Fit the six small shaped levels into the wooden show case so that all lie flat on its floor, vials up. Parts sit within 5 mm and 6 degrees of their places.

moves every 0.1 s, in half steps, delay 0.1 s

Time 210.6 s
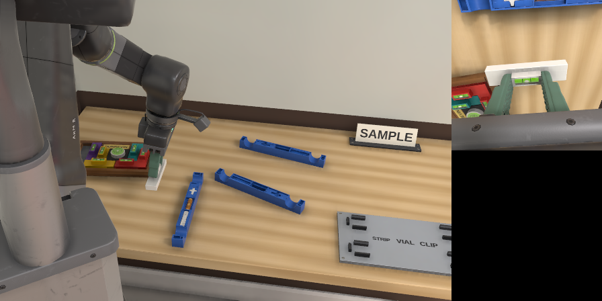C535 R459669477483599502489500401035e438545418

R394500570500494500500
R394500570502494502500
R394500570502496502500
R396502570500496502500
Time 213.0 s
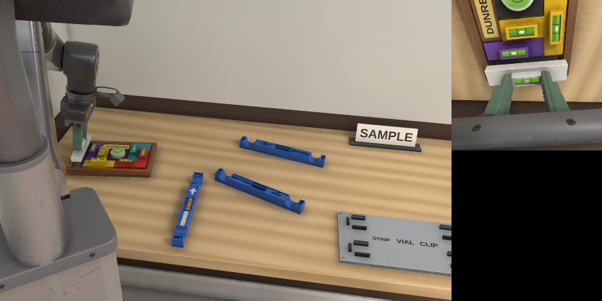C535 R410677510483599500498500400035e418556441

R499518496
R500518498
R500516498
R500510498
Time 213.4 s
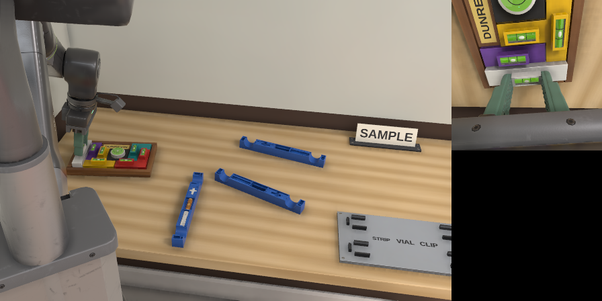C535 R410681510483599500498500400035e418558444

hold
R500500498500502500500
hold
hold
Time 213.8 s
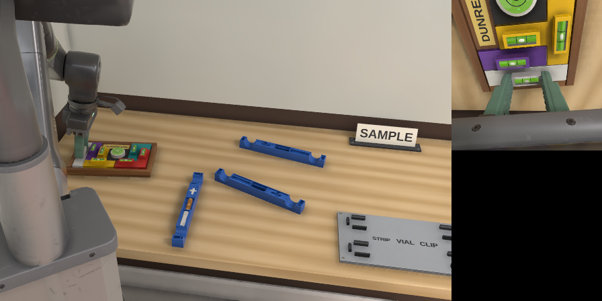C535 R410682510483598500498500400035e417559444

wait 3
R500502498
hold
hold
R500502498500500500510
R500502498500500500506
hold
hold
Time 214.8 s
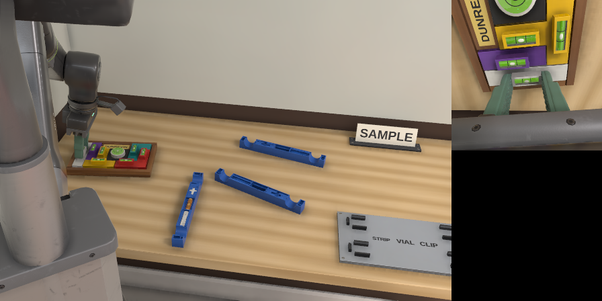C535 R410683510483598500497500400045e417559444

R500498498
hold
hold
hold
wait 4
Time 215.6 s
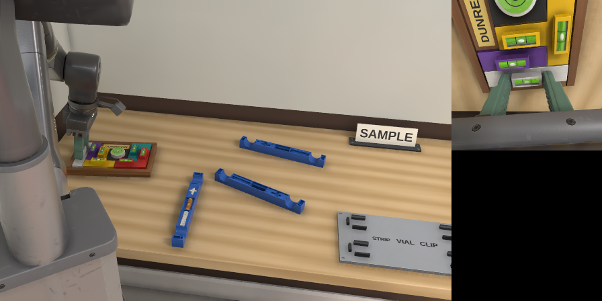C535 R410683510483598500497500400041e417559445

R500498498
R500496498
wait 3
R506484497
R512464496
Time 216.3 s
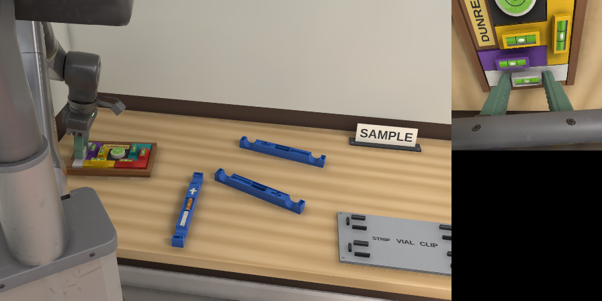C535 R410682510483598500497500400041e417559444

R516434496501500496500
R518410496501500490540
R526394495500500484540
R535396493499500480540
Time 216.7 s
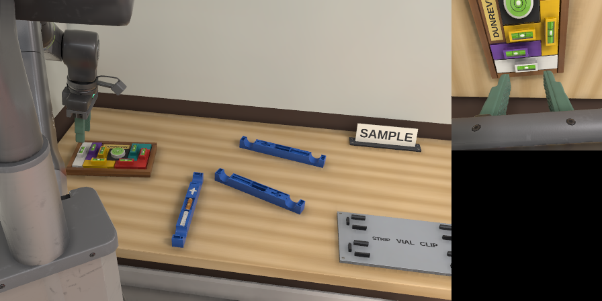C535 R414667510487599501497500400041e419554437

R541424493500500484540
R544458494498500488540
R530484496499500492529
R512496498499500494500
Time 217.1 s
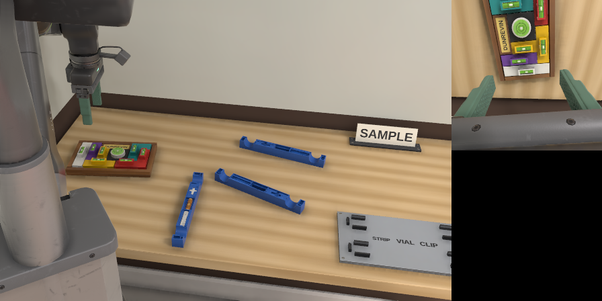C535 R423653509498600500497500400081e422549428

hold
hold
hold
hold
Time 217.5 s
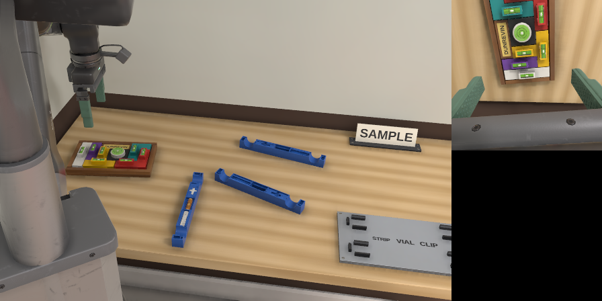C535 R423653509500600500497500400110e422549428

hold
hold
hold
hold
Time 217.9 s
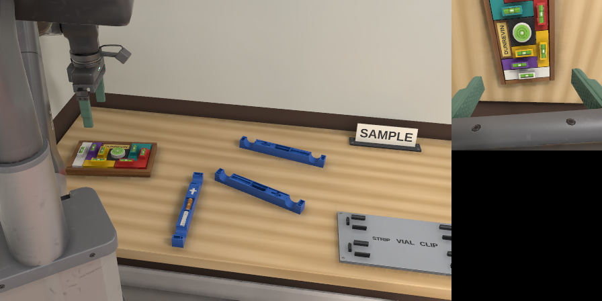C535 R423653509500600500497500400110e422549428

hold
hold
hold
hold
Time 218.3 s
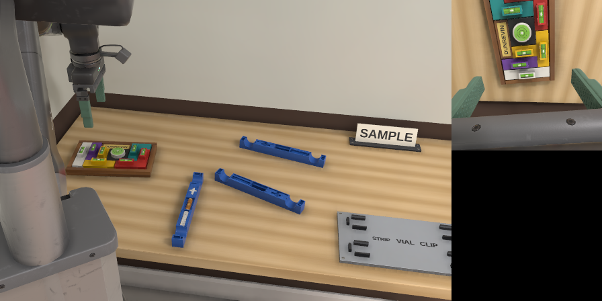C535 R423653509500600500497500400110e422549428

done
